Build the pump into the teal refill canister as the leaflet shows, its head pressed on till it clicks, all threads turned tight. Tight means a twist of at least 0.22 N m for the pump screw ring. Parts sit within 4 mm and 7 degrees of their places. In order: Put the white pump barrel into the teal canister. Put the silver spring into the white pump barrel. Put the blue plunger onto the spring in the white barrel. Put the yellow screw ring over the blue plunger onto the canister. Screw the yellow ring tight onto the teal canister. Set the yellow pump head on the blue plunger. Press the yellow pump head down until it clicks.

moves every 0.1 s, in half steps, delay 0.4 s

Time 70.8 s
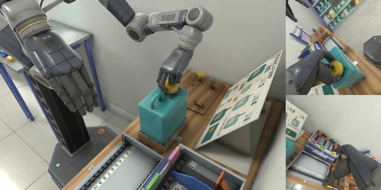C541 R458576340500600500574500432096t515488623i521606624m504606625r487607622l472604602e422591387 L516620398500600500584500554046t517486624i524424625m506424625r490459557l478459552e492591463

hold
Lt498479496i499511498m500510497r500499500
Lt499493499i500504499m500503499
L498498498502498500500t500501500i500499500m500499500r500501500
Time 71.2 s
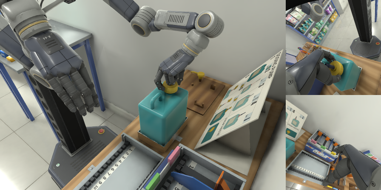C541 R458576339500600500574500433096t515488623i521606624m504606625r487607622l472604602e422591387 L516620399500600500596500528046t517486624i524424625m506424625r490458556l478458551e495585458

L498498498502494500500t500502500i500498500m500498500r500501500
L498498500500474500500t500503500i500497500m500497500e498514517
L498500500500448500500t500503500i500496500m500496500
L497500503500426498500t499503500i499495500m500495500r500500503l500502504
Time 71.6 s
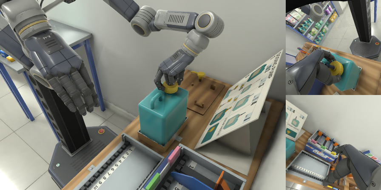C541 R458576340500600500574500432096t515488623i521606624m504606625r487607622l472604602e422591387 L516620398500600500596500528049t517487624i524423625m507423625r490458556l478458551e496585458

L497498503500410498500t499501500r500501504l500501503
L498498500500402500500r500501507l501502505
L498498500500400500500t499499500l501500503
L498498500500400500500r500500504l500500503
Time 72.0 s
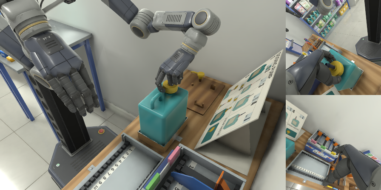C541 R458576339500600500574500432096t515488623i521606624m504606625r487607622l472604602e422591387 L516620398500600501580499561057t517491624i524418625m507419625r490458557l478459552e492593464

L500498498500402500500l500500502
L498498498500402500500r500500502
L498498500500402498500l501500501
L498498500500402498500l501500501
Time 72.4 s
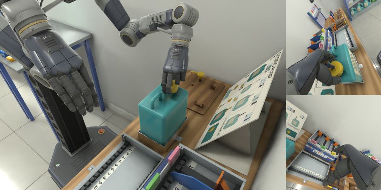C541 R458576340500600500574500432096t515488623i521606624m504606625r487607622l472604602e422591387 L517620398500600501516499599058t515490624i523417625m507417625r490459564l478460557e478605471

L498500500500402500500
L498500500502400500500l500501501
L498500500502402500500
L498498500500418498500
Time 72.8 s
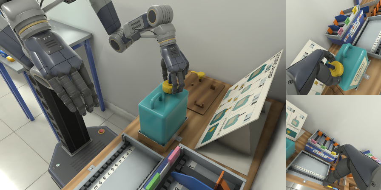C541 R458576339500600500574500432096t515488623i521606624m504606625r487607622l472604602e422591387 L517620398500600500444500583058t515490624i523417625m507417625r490459566l479460559e466612472

L498498500500438498500e518486469
L498498500502464500500
L498500502
hold
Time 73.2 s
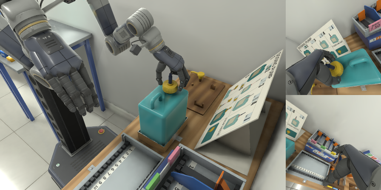C541 R458576339500600500574500432096t515488623i521606624m504606625r487607622l472604602e422591387 L517620398500600500404500526058t515490624i523417625m507417625r490459566l478461560e464611466

hold
hold
hold
Lt500495500i500505500m500505500
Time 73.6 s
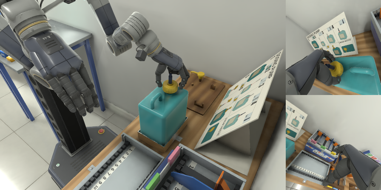C541 R458576339500600500574500432096t515488623i521606624m504606625r487607622l472604602e422591387 L517620398500600501401500511058t515490624i523417625m507417625r490459566l478461560e466610463

L498498500500502500500
L498498500500504500500t500495500i500505500m500505500
L498498502500504500500t500501500i500505500m500505500
L498498502500508500500i500505500m500505500
L498500500500516500500t500495500i500502500m500501500
L498500500500534500500t500484498i500505499m500504498r500500498l500499498
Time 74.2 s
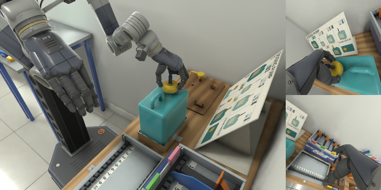C541 R458576339500600500574500432096t515488623i521606624m504606625r487607622l472604602e422591387 L517620398500600501401500512051t515487624i523421625m507422625r490459566l478461560e466610464

L496500501500556500500t501474495i499510498m500509497r500500497l501500497
L498500500500578500500t501473495i499511498m500511497r500500497l501499497
L498500500500594500500t501473495i499514498m499513497r500500497l501499497
L498500500498600500500r500500497
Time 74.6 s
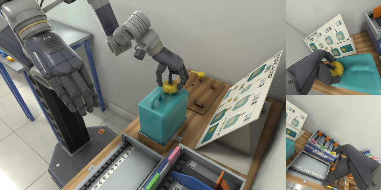C541 R458576339500600500574500433096t515488623i521606624m504606625r487607622l472604602e422591387 L517620398500600501404500527048t516487624i524424625m506424625r490459566l478461559e465611466

L500500500500602502500r500500497l500500498
L498500500500604500500t501473494r500500497l500500498
L498500500500600500500
L498500500500578500500r500499497l500499498
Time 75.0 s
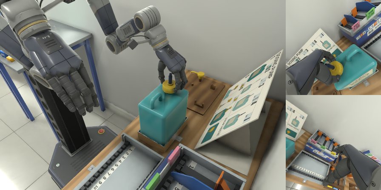C541 R458576340500600500574500433096t515488623i521606624m504606625r487607622l472604602e422591387 L517620398500600501434499575046t516485624i524424625m506424625r490459562l479460555e464612471

L498498500500554500500
L498498500500542500500
L498500500500542502500i498513497m501512497r500499499l500499499
L498500500502542500500
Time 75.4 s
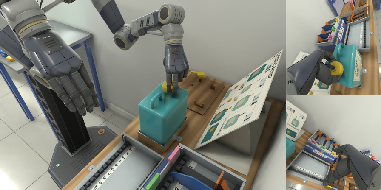C541 R458576339500600500574500432096t515488623i521606624m504606625r487607622l472604602e422591387 L517620398500600501502499600046t516486624i524425626m506425625r490460559l479460553e474608472

L498500500502540500500
L498500500502540500500t499473494r499499499e535470490
L498500500502542500500
L498500500500542500500
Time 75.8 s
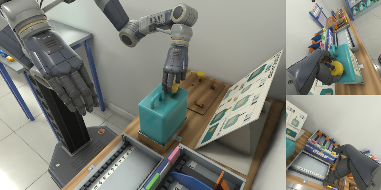C541 R458576339500600500574500432096t515488623i521606624m504606625r487607622l472604602e422591387 L517620398500600500536500593046t517485624i524424626m506424625r490458557l478458551e481603471

L498500500500542500500
L498500500502542500500
L498500500502542500500
L497500503502542500500t495473494
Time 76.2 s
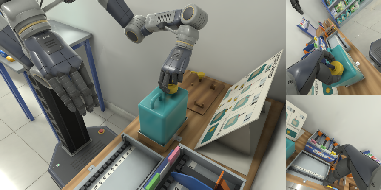C541 R458576340500600500574500432096t515488623i521606624m504606625r487607622l472604602e422591387 L517620398500600500565500576046t517485624i524424625m507424625r489457556l478458551e489596468

L497500503502542500500t492474494i499515497
L498498502500484500500
Lt487474494
hold
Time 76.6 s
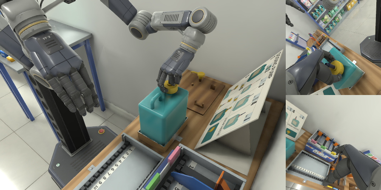C541 R458576339500600500574500432096t515488623i521606624m504606625r487607622l472604602e422591387 L517620398500600499583500556045t522485624i523423625m506425625r489457556l478458551e492592464

hold
hold
L498498498500510500500
L498498498500518500500
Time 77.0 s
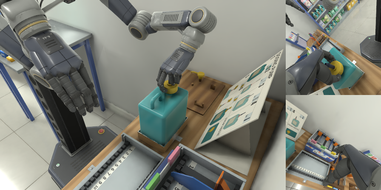C541 R458575340500600500574500432096t515488623i521606624m504606625r487607622l472604602e422591387 L517620398500600499581500559046t518484624i524423625m506423625r489457556l478458551e492592465

L498498498500522500500
L498498498500520500500t490474493m501513496
L496498501500514500500
L496498501t486474493
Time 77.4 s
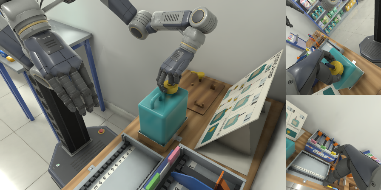C541 R458576339500600500574500432096t515488623i521606624m504606625r487607622l472604602e422591387 L517620398500600500583500556046t519484624i524423625m506424625r489457556l478458551e492592464

hold
hold
Lt492487498i500507499m501506498
L498498498500506498500t501500500i500500501m500501500
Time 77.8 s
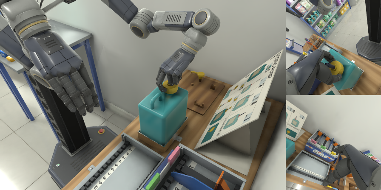C541 R458576339500600500574500432096t515488623i521606624m504606625r487607622l472604602e422591387 L517620398500600500588500548045t521484624i523423625m506424625r489457556l478458551e494589462

Lt500501500i500498500m500499500
L498496500t499502500i500498500m500497500
L496486501500494500500t498503500i500497500m500496500
L496472501500482500500t497504500i500495500m500494500r500501502l500501501
L497462503500474500500t496503500i500496500m500496500r501503503l501502505
L497456503500470500500t496501500r500502506l500501503
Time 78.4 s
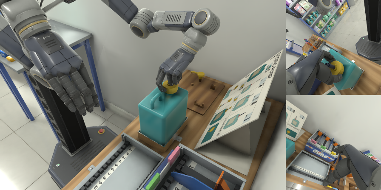C541 R458576339500600500574500432096t515488623i521606624m504606625r487607622l472604602e422591387 L517620398501600499589500546049t523487624i523422626m506423625r489457556l478458551e494589462

L498452502500466500500t496500500i501500500r500501504l501502503
L500454502500464500500r500500503l501502503e506498517
L504462507500464500500r500500502e509498529
L508474517500466500500r500500502e502504528
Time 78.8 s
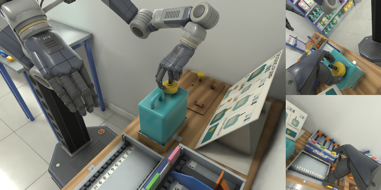C541 R458576339500600500574500432096t515488623i521606624m504606625r487607622l472604602e422591387 L517614398501600499581500559058t518491624i523417626m506417625r490460559l478460554e493590464

L514488527500466502500r500500502l500500502
L521498536498466500500t500499500r500500502
L523504538500466500500r500500502
L523506538500466500500l500499501
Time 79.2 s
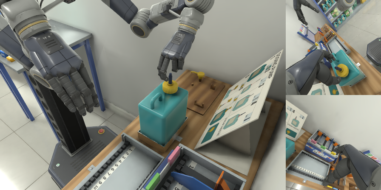C541 R458576339500600500574500432096t515488623i521606624m504606625r487607622l472604602e422591387 L517605399501600500565500576058t515490624i524417626m506417625r490460563l479462557e494591468

L523504538500466500500
L526506541502464500500
L526508541502464500500i499506500
L525504539500466500500i499501500
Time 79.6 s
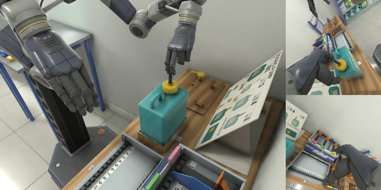C541 R458576340500600500574500432096t515488623i521606624m504606625r487607622l472604602e422591387 L523605407500600499539501592059t515490624i524415626m506417625r490460566l478462559e490596475

L523504540500466500500
L521504538500466498500i500499500
L521502536502466498500
L523504538502466500500
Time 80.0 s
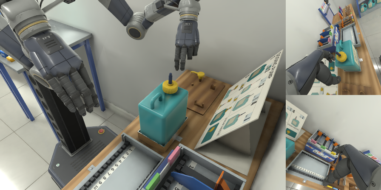C541 R458576340500600500574500432096t515488623i521606624m504606625r487607622l472604602e422591387 L529606415500600499513501599057t515490624i524417626m506417625r490460566l478461560e486600480

L523504538500466500500
L523504538500466500500
L523502538500464500500
L523504538500464500500
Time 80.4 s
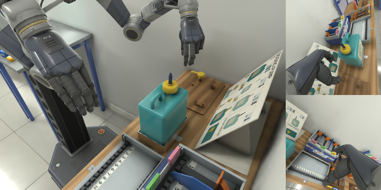C541 R458576340500600500574500432096t515488623i521606624m504606625r487607622l472604602e422591387 L534607423501600500490500599058t515490624i524417626m506417625r490460566l478461560e483602482

L523504538500466500500
L521504538500466500500
L523504536502466498500
L523504536502466498500
